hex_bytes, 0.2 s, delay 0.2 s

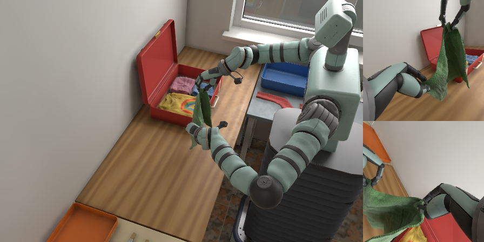R 125 846 1138, -20 98 5, -98 -20 -2, 0, tips 15 38 101, 13 52 105, 3 47 105. L 103 954 1001, 22 82 53, 82 14 -56, 0, tips 13 -35 103, 17 -47 105, 2 -41 103. Base. Camera 1171, 3 67 75, 100 -4 0

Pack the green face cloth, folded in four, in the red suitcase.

7DD7F385F7B77C6811FFF8008008008008008008008008007C77BE77487D685816FFF800800800800800800800800800800800800
